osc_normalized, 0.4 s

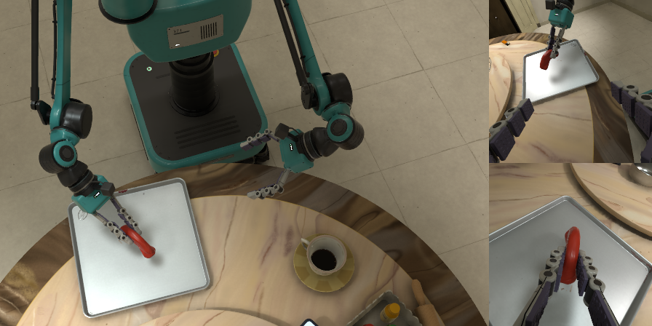R 724 -353 78, 62 40 -68, 54 -84 0, 17. L 715 -55 207, -17 -81 -56, -98 21 0, 116. Camera 1316 -299 1501, -43 17 -89, 33 94 2

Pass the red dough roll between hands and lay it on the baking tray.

[-0.066, -0.042, -0.226, 0.009, 0.000, 0.001, 0.71, 0.000, -0.001, 0.000, 0.004, 0.001, 0.000, -1.00]
